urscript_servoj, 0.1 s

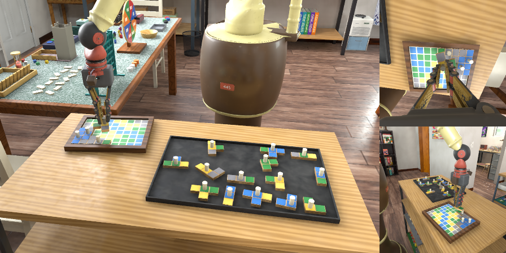R joints 26 44 24 74 1 38 125, 640 -291 106, 1 0 -100, 48 -88 0, 11. Torso joints 383. Camera 1436 409 668, -78 -37 -51, -43 90 0
servoj([0.4493, 0.7623, 0.4127, 1.2901, 0.0091, 0.6669, 2.1873])
rq_move(233)
set_torso([0.383])

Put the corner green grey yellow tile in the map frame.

servoj([0.4771, 0.7757, 0.4155, 1.2820, 0.0093, 0.6597, 2.3163])
rq_move(255)
